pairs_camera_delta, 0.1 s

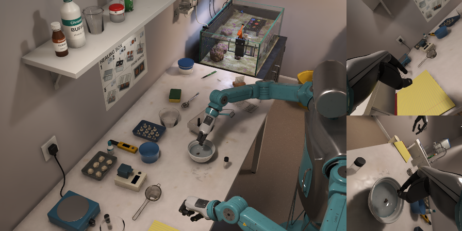R 130 125 1713, -24 77 60, -44 46 -77, 0, tips 15 39 123, 17 53 124, 7 45 64. L 55 351 1294, -27 64 72, 84 52 -15, 9, tips 15 -30 124, 15 -64 125, 7 -44 74. Base. Camera 1288, -2 -77 -63

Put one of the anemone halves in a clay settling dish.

R: position x=+0 y=-30 z=+20 rotation rx=-2.5 ry=+2.6 rz=+0.8 thumb thumb_x=+0 thumb_y=+3 thumb_z=-1 index index_x=+0 index_y=-3 index_z=-1 middle middle_x=+0 middle_y=+0 middle_z=+0 | L: position x=+0 y=-1 z=+0 grip=-1 thumb thumb_x=+0 thumb_y=+0 thumb_z=+0 index index_x=+0 index_y=+0 index_z=+0 middle middle_x=+0 middle_y=+0 middle_z=+0
